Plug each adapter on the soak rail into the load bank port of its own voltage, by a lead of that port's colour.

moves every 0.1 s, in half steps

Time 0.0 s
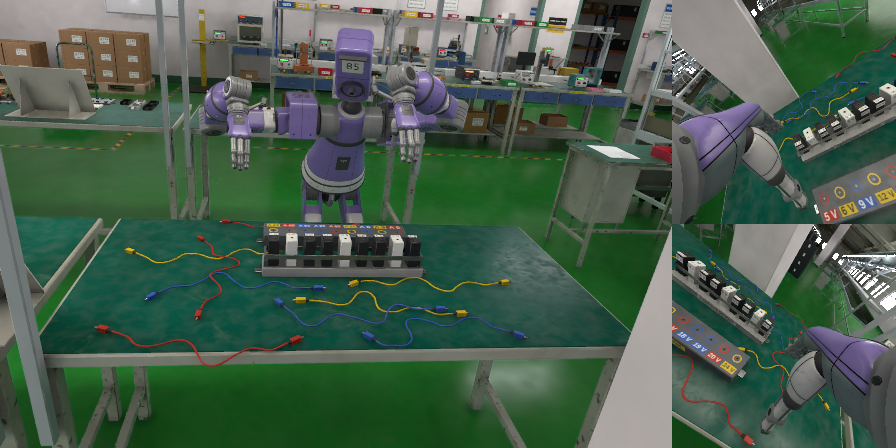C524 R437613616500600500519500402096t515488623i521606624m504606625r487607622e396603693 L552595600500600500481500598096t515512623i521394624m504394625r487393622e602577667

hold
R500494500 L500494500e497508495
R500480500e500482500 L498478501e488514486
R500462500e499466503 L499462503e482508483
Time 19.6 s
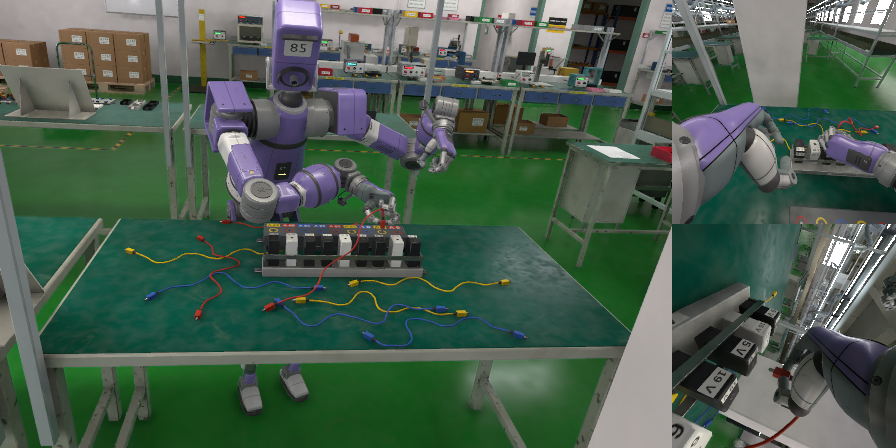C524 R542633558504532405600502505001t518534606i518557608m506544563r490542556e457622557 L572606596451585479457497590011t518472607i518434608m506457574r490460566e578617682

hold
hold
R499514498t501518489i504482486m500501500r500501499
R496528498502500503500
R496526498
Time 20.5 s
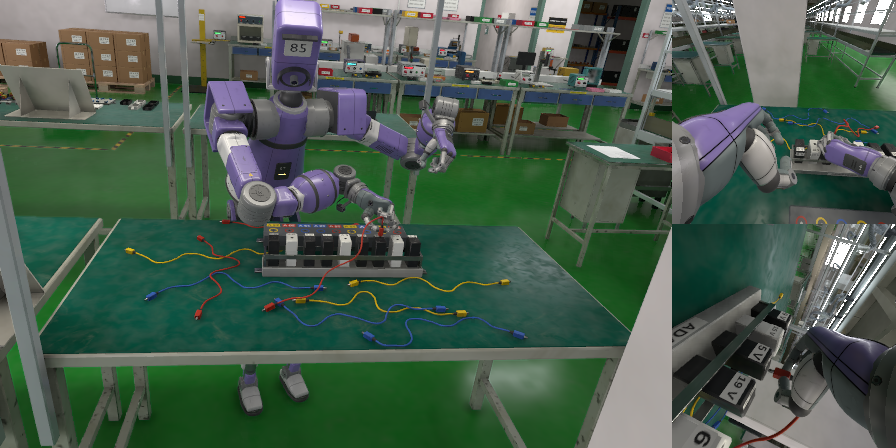C524 R541639558504533406600504505002t517534606i519557608m506545563r490543555e455625558 L572606596451585479457497590011t518472607i518434608m506457574r490460566e578617682

R500504500
R500504500
R500506500
R499506498
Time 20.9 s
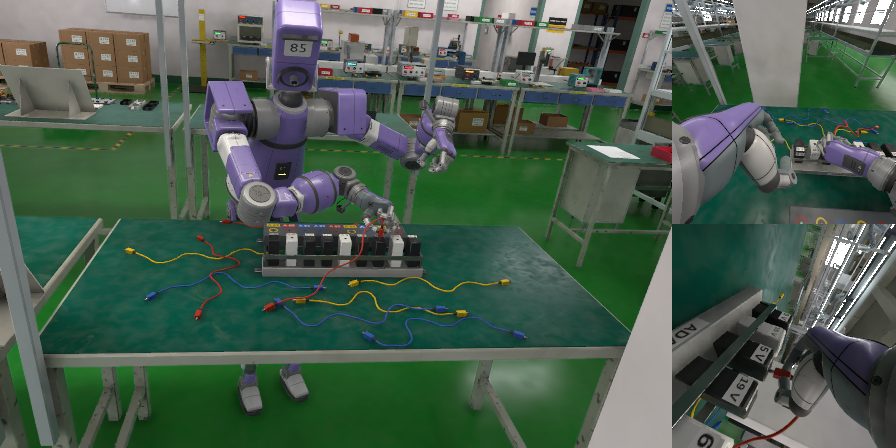C524 R541640558504533406600503505002t517535606i519557608m506545563r490543555e455625558 L572606597451585479457497590011t518472607i518434608m506457574r490460566e578617682

R497508499
R497508499
R497508499
hold
hold
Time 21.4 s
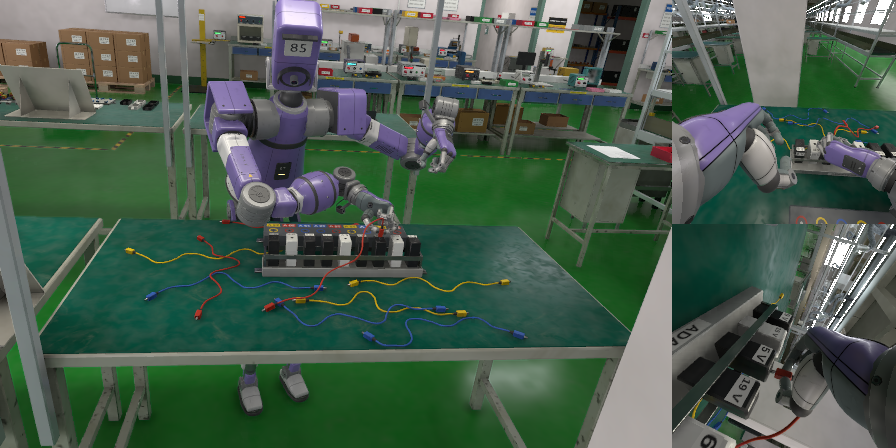C524 R541640558504533406600503505002t516535606i519557608m506545563r490543555e455625558 L572606597451585479457497590011t518472607i518434608m506457574r490460566e578617682

hold
hold
Rt504518490
R499506498
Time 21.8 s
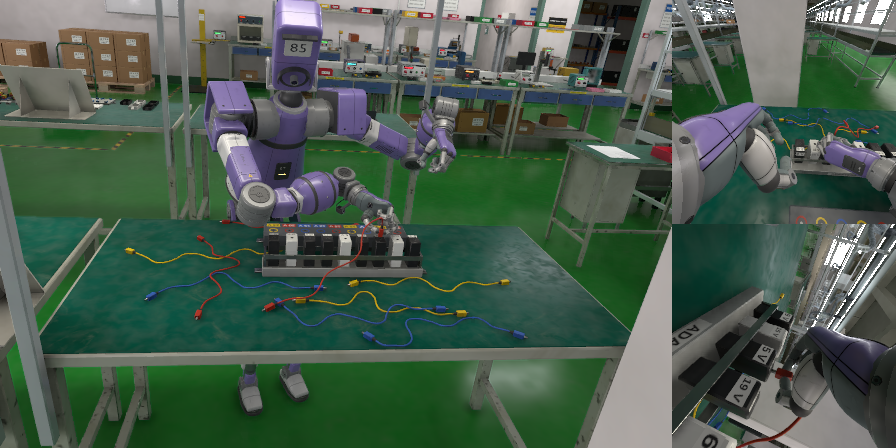C524 R541640558504533406600503505002t516535606i519557608m506545563r490543555e455626558 L572606597451585479457497590011t518472607i518434608m506457574r490460566e578617682

R499508498
hold
hold
hold
hold
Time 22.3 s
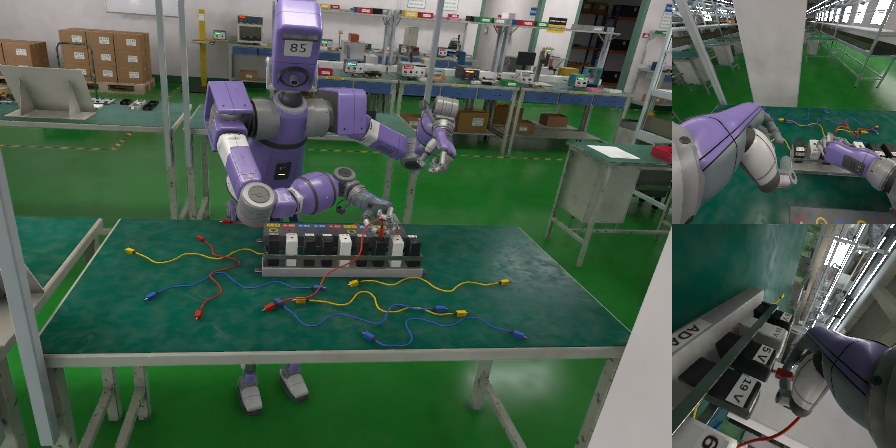C524 R541641558504533406600503505002t516535606i519557608m506545563r490543555e455626558 L572606597451585479457497590011t518472607i518434608m506457574r490460566e578617682

R496508501
R494510499
R494512499
R497514499
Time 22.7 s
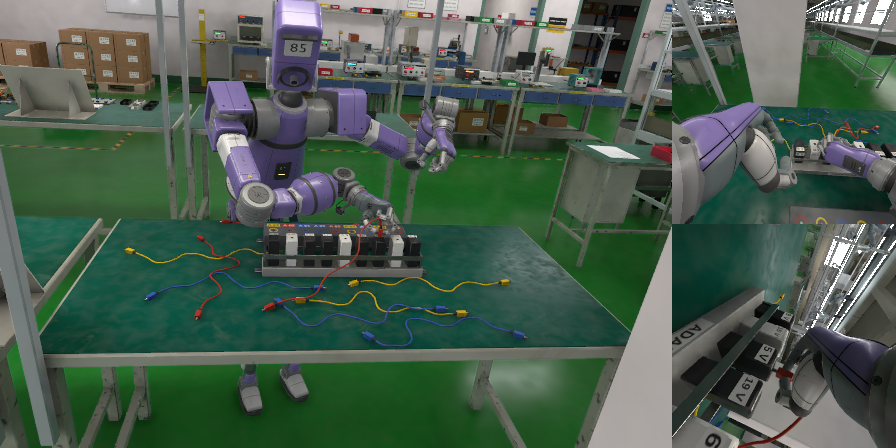C524 R541641558504533406600503505002t516535606i519557608m506545563r490543555e454626558 L572606597451585479457497590011t518472607i518434608m506457574r490460566e578617682

R497514499
R496514501
R496516501t506518490i504482488
R496518501
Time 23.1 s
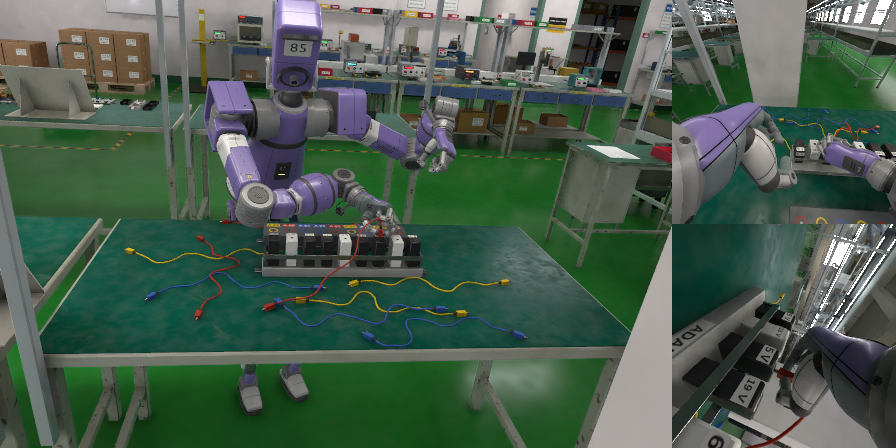C524 R541642558504533406600503505001t516535606i518557608m506545563r490543555e454626559 L572606597451585479457497590011t518472607i518434608m506457574r490460566e578617682

R494518499
R494518499
R496518501
R494518502
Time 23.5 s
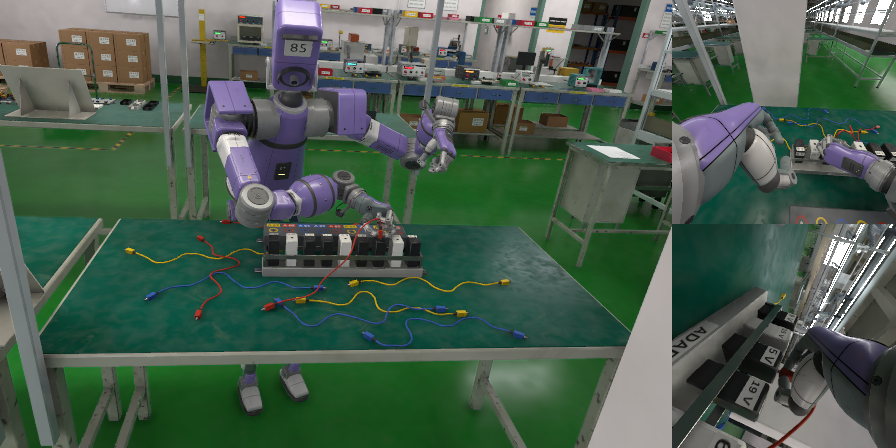C524 R541643557504533406600502505001t518535606i518557608m506545563r490543555e454627559 L572606597451585479457497590011t518472607i518434608m506457574r490460566e578617682

R493520500
Rt502517489
R494518502
hold
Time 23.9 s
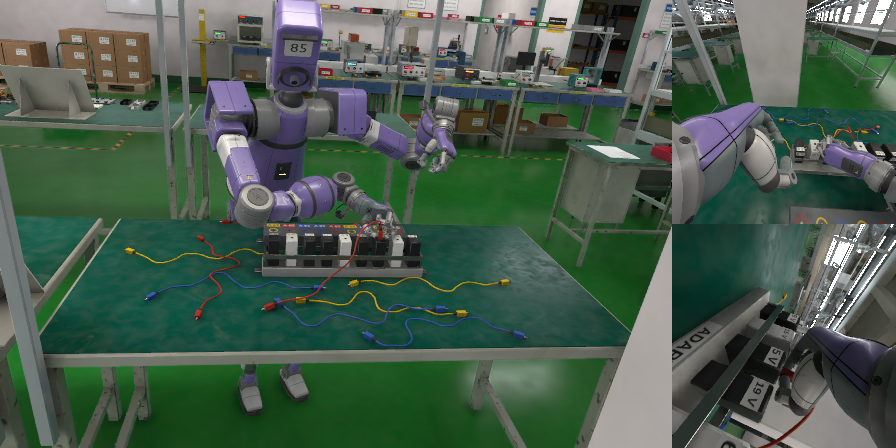C524 R541644557504533406600503505000t517536606i518558608m506545563r490543555e453627559 L573606597451585479457497590011t518472607i518434608m506457574r490460566e578617682

R494514502
R492514503501498502500
hold
hold
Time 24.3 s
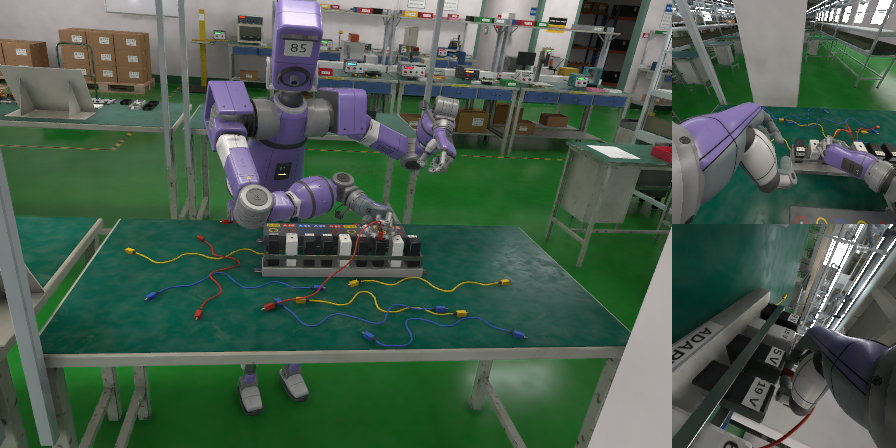C524 R540644557505533406600502506000t516537606i518558608m506545563r490543555e453627559 L573606597451585479457497590011t518472607i518434608m506457574r490460566e578617682

R496506501498500501500t503512493i503484491e499496496
R497502499t502508495i502488493
R497496499t502505497i502490495
R499494498500500500500t501503498i501492496
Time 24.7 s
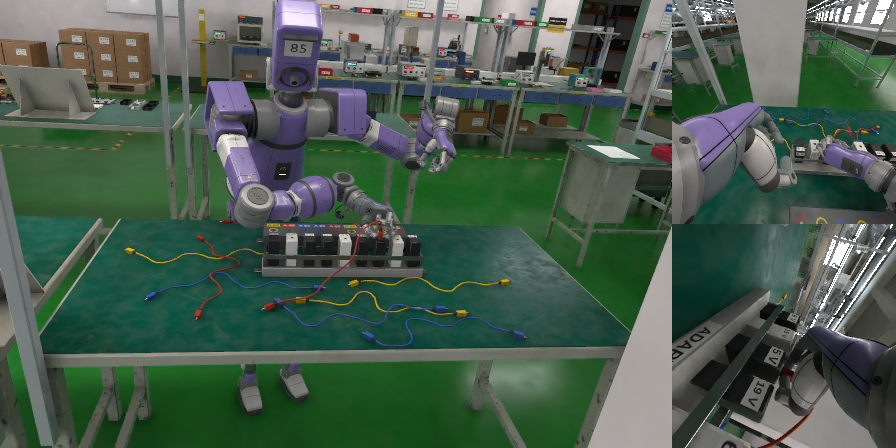C524 R541644557504533406600503506001t518536606i518558608m506545563r490543555e453627558 L573606597451585479457497590011t518472607i518434608m506457574r490460566e578617682

Rt500502499i501494497
Rt500502499r500500501
Rt500501499i501495498m500500501
Ri501496498m500499502r500499502
Rm500499503r500499502
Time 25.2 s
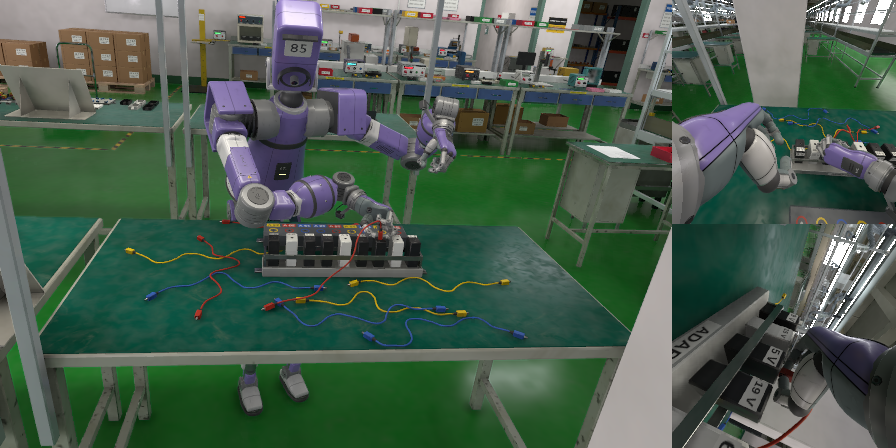C524 R541644557504533406600502505002t518534606i518558608m506545564r490543557e454626558 L573606596451585479457497590011t518472607i518434608m506457574r490460566e578617682

Rt499501500m500499503r500499503
Rt499500500m500500503r500499503
Ri500496498
R500500500m500500502r500499502
hold
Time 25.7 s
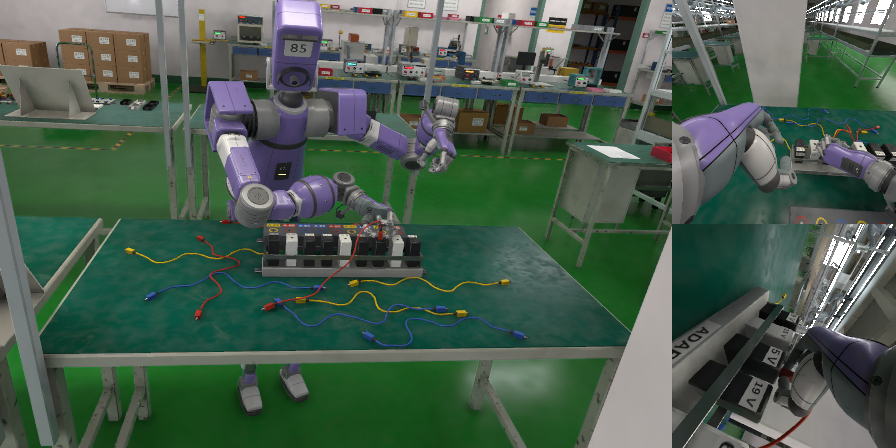C524 R541644557504533406600502505002t518534606i518558608m506544568r490541561e454627558 L572606596451585479457497590011t518472607i518434608m506457574r490460566e578617682

hold
Rm500500501
R500500500
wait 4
Ri500499499
Ri500501500
Rt500499500
Rt500498500i500501500
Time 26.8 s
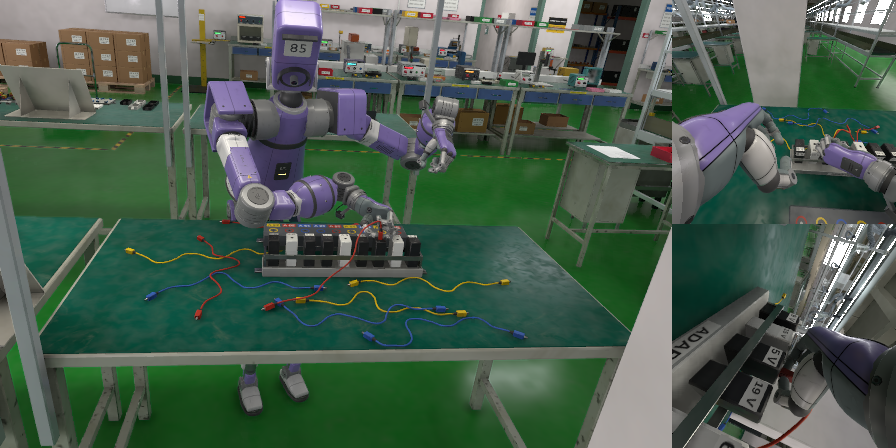C524 R541644557504533406600502505003t518533606i518559608m506544569r490541561e454627559 L572606596451585479457497590011t518472607i518434608m506457574r490460566e578617682

Rt500496501i500502500
Rt500496500i499503499
Rt500498500i499504500
Rm500500502r500500502
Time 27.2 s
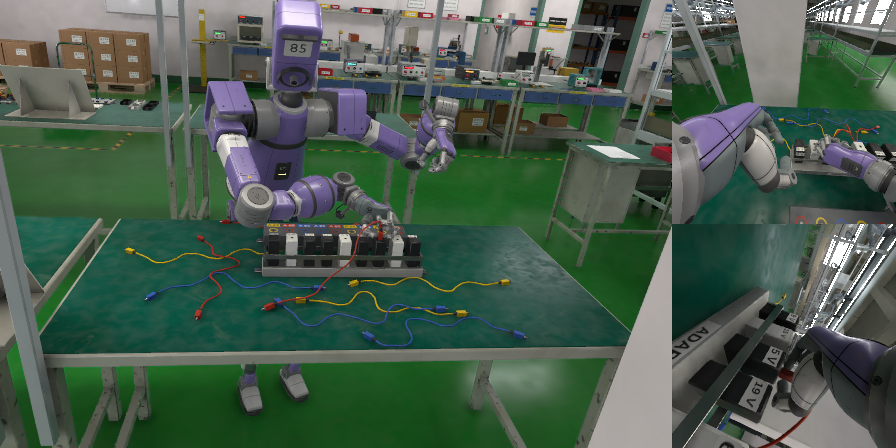C524 R541644557504533406600502505009t518529606i518563608m506544569r490541561e454627558 L572606596451585479457497590011t518472607i518434608m506457574r490460566e578617682

R499492506i500502500m500499503r500499504
R497480514m500500504
R497470521m500500503r500500503
R497466524
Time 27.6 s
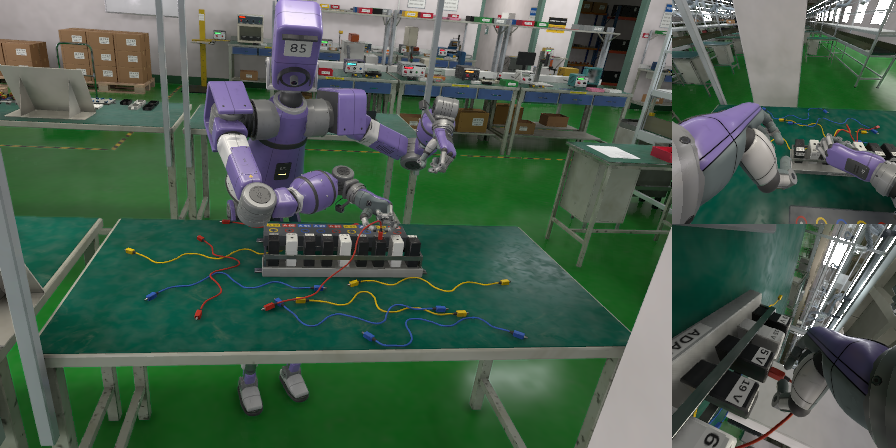C524 R540639560505533406600502506009t518530606i518564608m506544573r490540565e455626559 L572606596451585479457497590011t518472607i518434608m506457574r490460566e578617682

R498470523m500500501r500500501
R501478516
R500488507
R499496503
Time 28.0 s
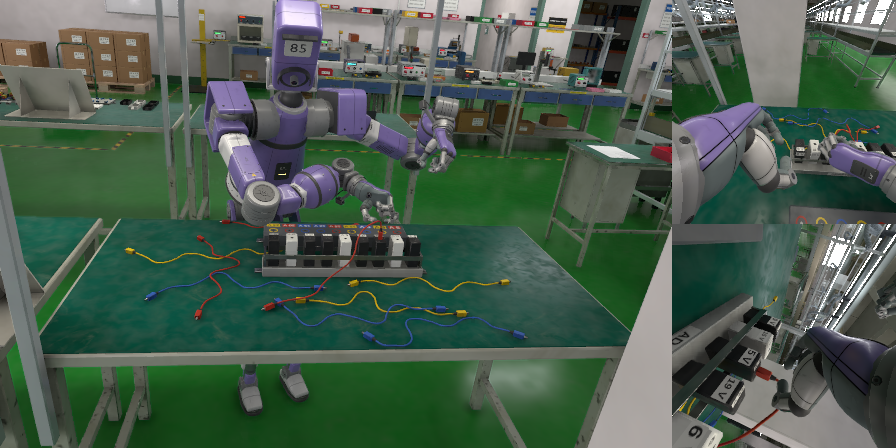C524 R540635563504533406600502506009t518530606i518564608m506543574r490540566e458625560 L572606596451585479457497590011t518472607i518434608m506457574r490460566e578617682

hold
hold
hold
R497482502502500499500
R489464502504500495500
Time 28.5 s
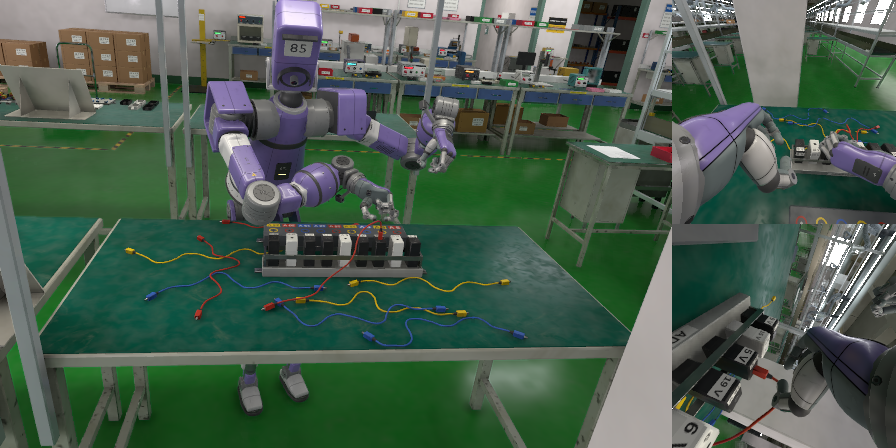C524 R540632564505534406600501506009t518530606i518564608m506543574r490540566e458625559 L572606596451585479457497590011t518472607i518434608m506457574r490460566e578617682

R477454487510498489500e479484478
R463448469515498483500e454484466
R450452454520498480500e429492465
R443460446525498476500e409498467 L499498498
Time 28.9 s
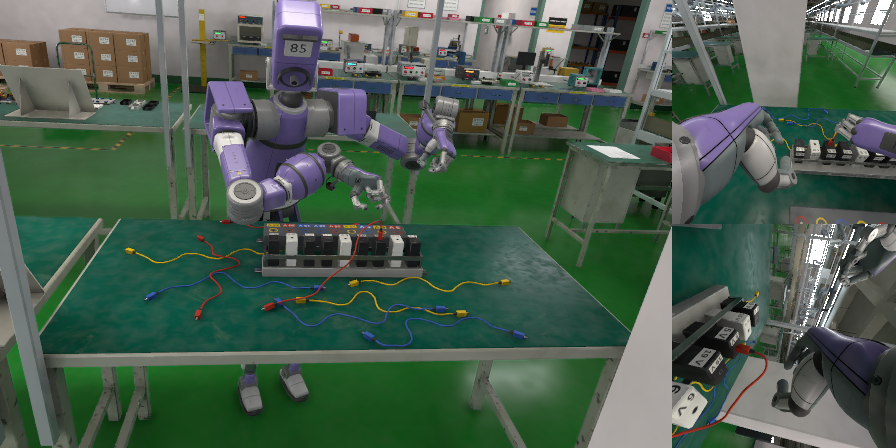C524 R531622556512545411599487507009t518530606i518564608m506543574r490540566e448622553 L572606596451585479457497590011t518472607i518434608m506457574r490460566e578617682

R440468446528498477500 L489488490
R438472445529498479500 L479478478501500497500
R437476448530500480500 L462468460501500494500
R438478452530500480500 L447466449503500493500
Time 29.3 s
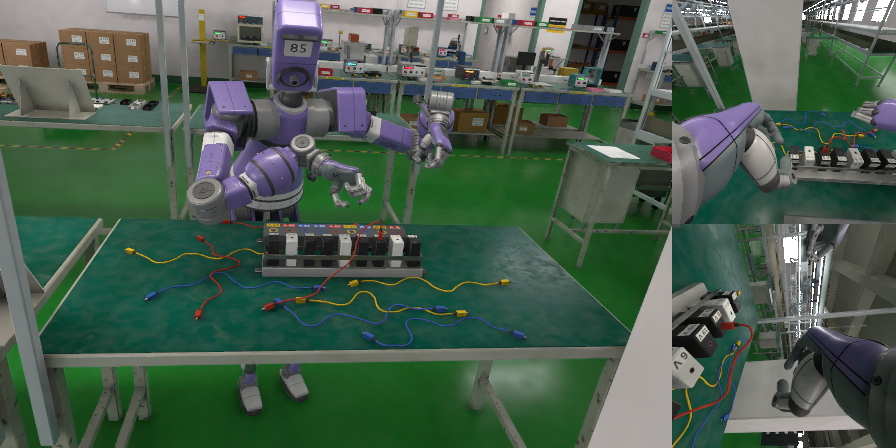C524 R518617545521561424595470503009t518530606i518564608m506543574r490540566e426622549 L566601590453586480457497590011t518472607i518434608m506457574r490460566e582609680

R447484463525500484500e414486497 L447472451501498494500e527428472
R454488470521502488500e428482500 L453478454501498494500e519474442
R458488473522502490500 L451480451501500494500
R450488468527502490500 L440478441501498494500
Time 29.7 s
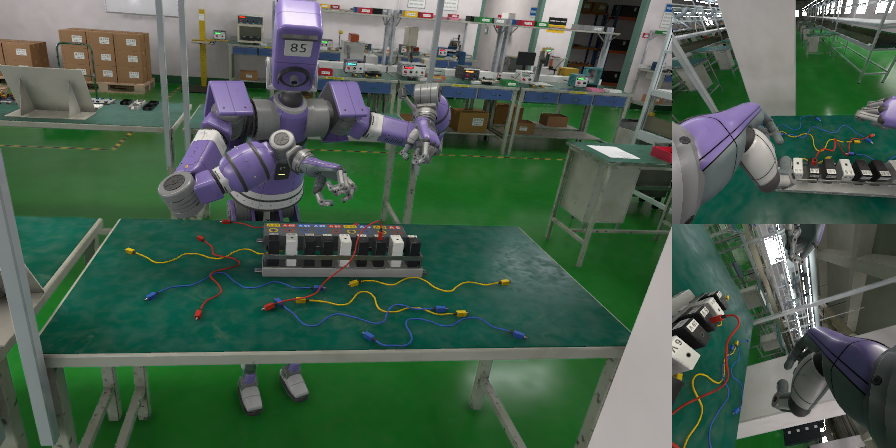C524 R508614539527572436592461496009t518530606i518564608m506543574r490540566e409619549 L555596579457589482456497590011t518472607i518434608m506457574r490460566e587600669

R438488464533502488500 L428476430502498492500
R433488467536502489500 L420476426501498490500
R431486468534504490500 L417480425502498492500
R434488472535506491500 L420486426502498492500e468474378
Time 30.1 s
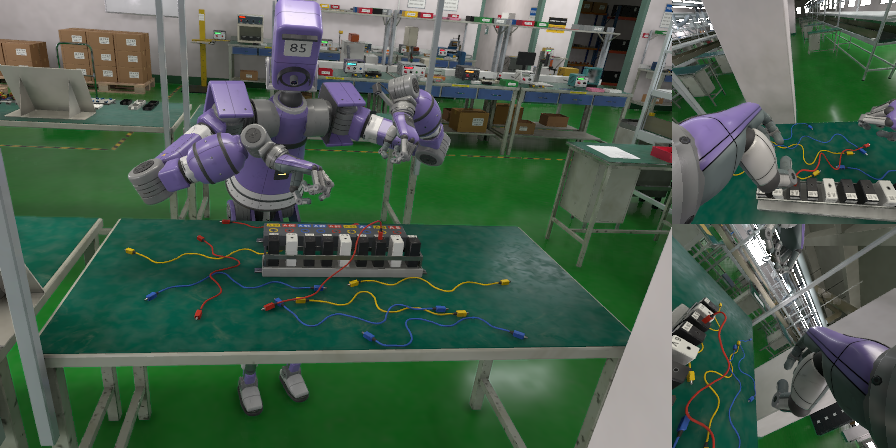C524 R493612533532583455589457482009t518530606i518564608m506543574r490540566e390612553 L538592563463591483454499589011t518472607i518434608m506457574r490460566e584599638

R436488475536508493500 L420492426502498492500e466460398
R436490480536510496500 L420498426502498492500e463454412
R437492481536510496500 L421504427503498493500e452464412
R437490484537512497500 L419510428503498493500
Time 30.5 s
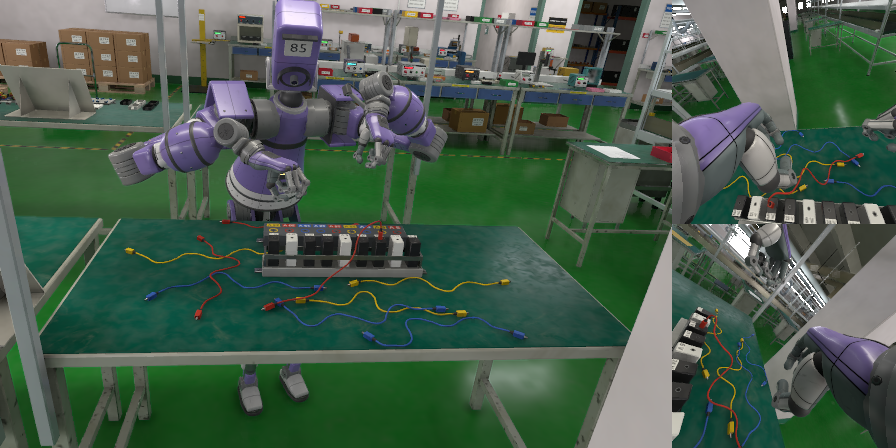C524 R479610529533592477585461464009t518530606i518564608m506543574r490540566e375603560 L521592547470594485453499588011t518472607i518434608m506457574r490460566e575590616

R436490487535514499500 L419518428501498494500
R437492488533516500500 L421526430501498494500
R440494492534516501500 L424536432501498494500
R441494494533518502500 L428546437501498494500e437502448
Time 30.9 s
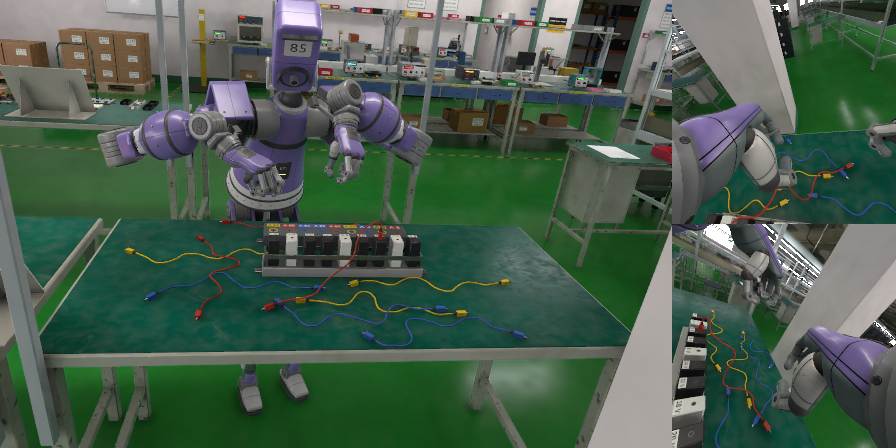C524 R465608528531595497579473446009t518530606i518564608m506543574r490540566e366595566 L504599532475596486452500587011t518472607i518434608m506457574r490460566e560589600

R445494496530520502500 L430554441502498496500e448490460
R444496499530522502500 L435564445501496497500e449498466
R445496500530522502500 L443572449e447518470
R445496503528524503500 L446584454502498499500e447534475
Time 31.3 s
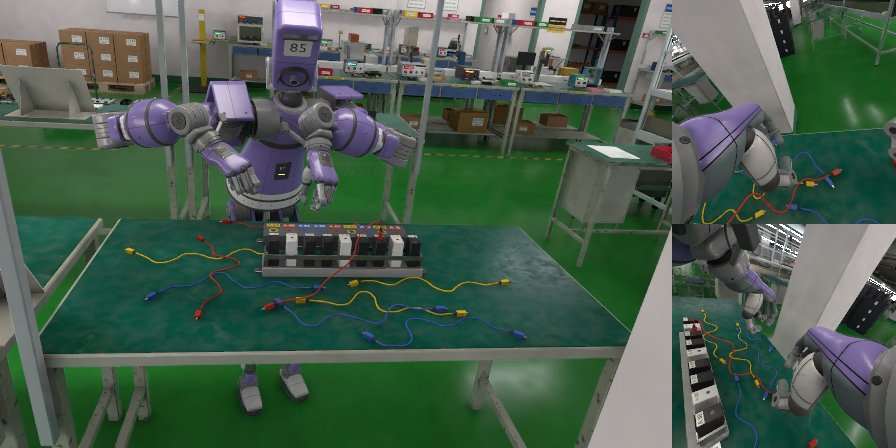C524 R453607528531594514569488428009t518530606i518564608m506543574r490540566e359586574 L490613520478597487450500586011t518472607i518434608m506457574r490460566e548589591

R446496505527526504500 L452590460502498499500e451540480
R449496507527524504500 L459594467e458544487
R452496507524524503500 L464600471500500500500e460548490
R461498506518522502500 L469604475e468538495
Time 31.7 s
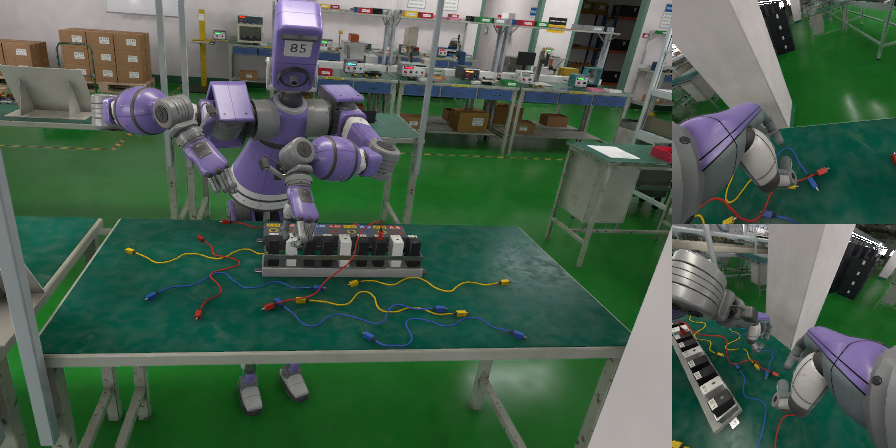C524 R442606530532591525554504416009t518530606i518564608m506543574r490540566e355576582 L480634513479597488449500586011t518472607i518434608m506457574r490460566e537598588

R468500506514518503500 L472604480500498500500e472528497
R477500505509512503500 L480600484e474532500
R486500504506506501500 L485596488e473542503
R494500502503504501500 L487584492e474540505
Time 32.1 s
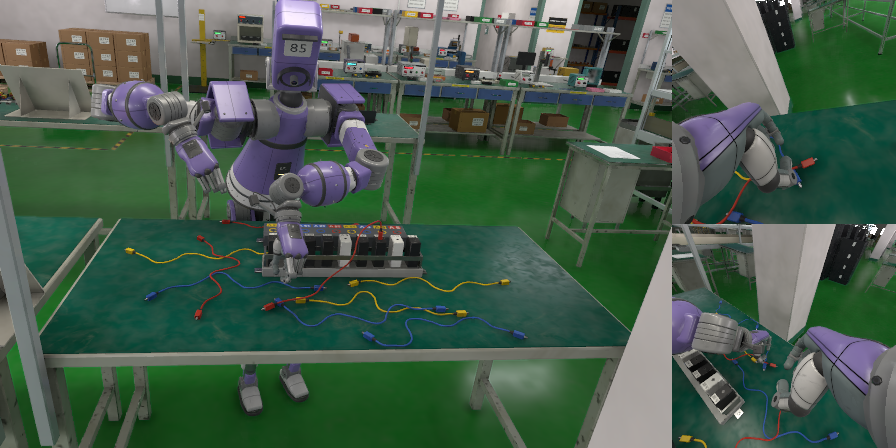C524 R438606531533590528547510412009t518530606i518564608m506543574r490540566e353571587 L476655509480597488448500586011t518472607i518434608m506457574r490460566e531605587

L489568495
L495546496
L499528498
L499514498
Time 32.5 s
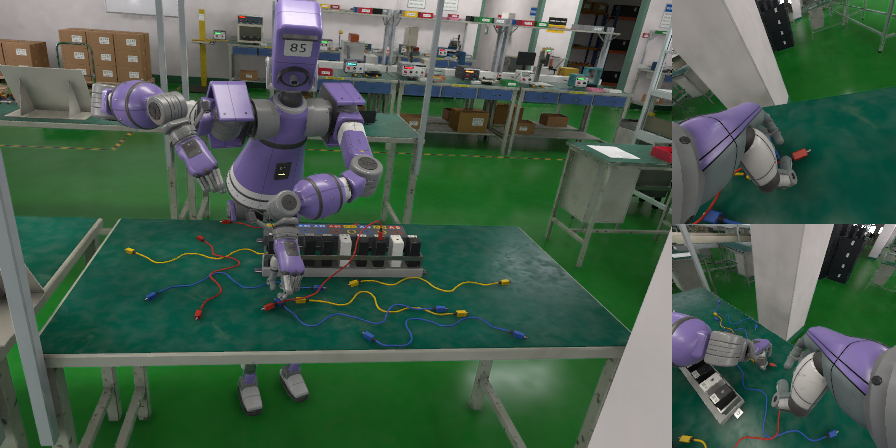C524 R438606531533590528546511412009t518530606i518564608m506543574r490540566e353571587 L475664509479597488448500586011t518472607i518434608m506457574r490460566e527610588

hold
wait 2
L501500502
hold
hold
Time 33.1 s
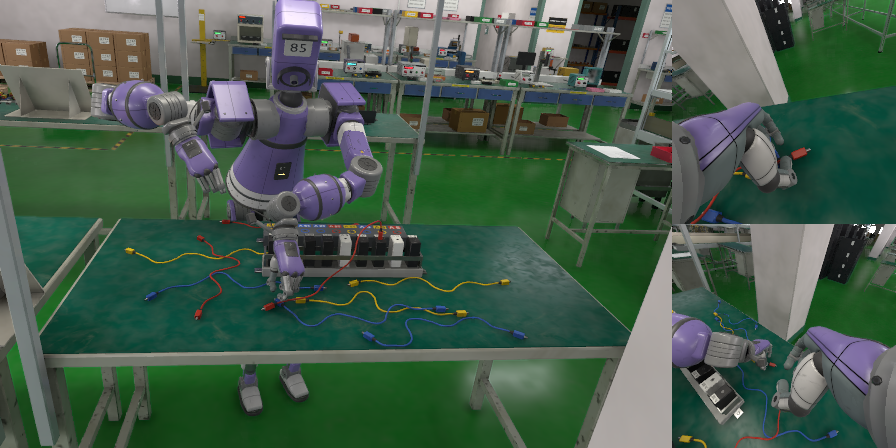C524 R438606531533590528546511412009t518530606i518564608m506543574r490540566e353571587 L475665509479597488448500586011t518472607i518434608m506457574r490460566e527611588

hold
L496504498500496500500
L494508494500492500500
L490520492500490500500
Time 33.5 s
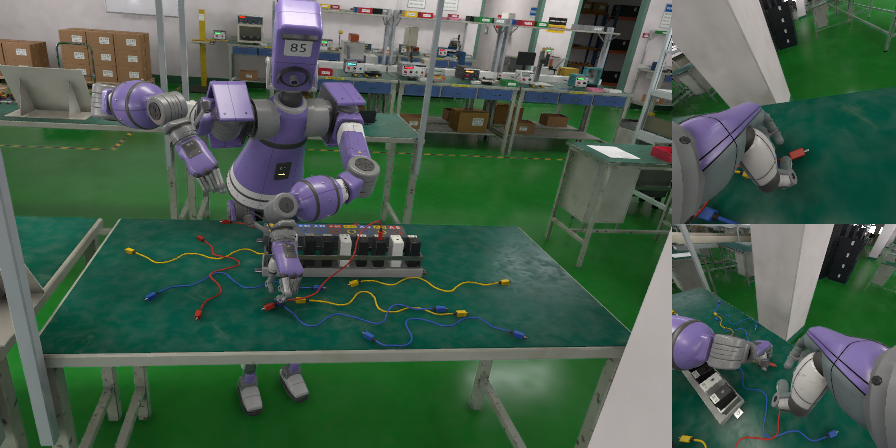C524 R438606531533590528546511412009t518530606i518564608m506543574r490540566e353571587 L474666508480597487445500584011t518472607i518434608m506457574r490460566e525611588

L488530489500488500500
L492534491
L495528496
L499518498
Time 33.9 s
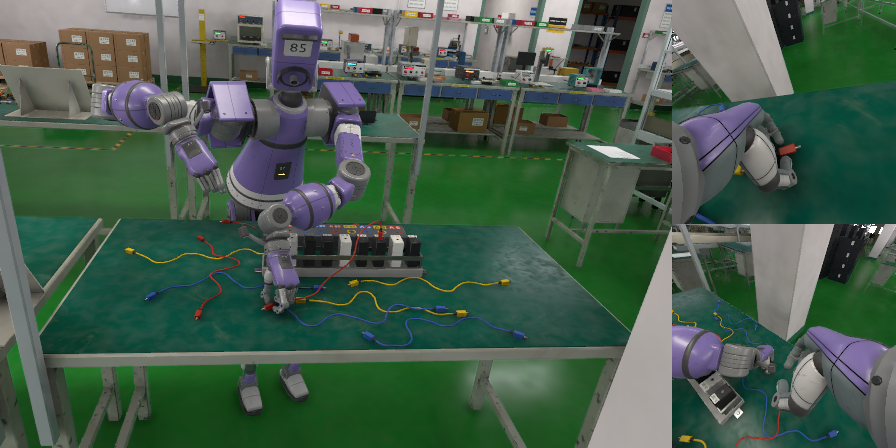C524 R438606531533590528546511412009t518530606i518564608m506543574r490540566e353571587 L472673506480597486442500581011t518472607i518434608m506457574r490460566e519614588

L500510500
L500504500
hold
Lt500497500i500503500
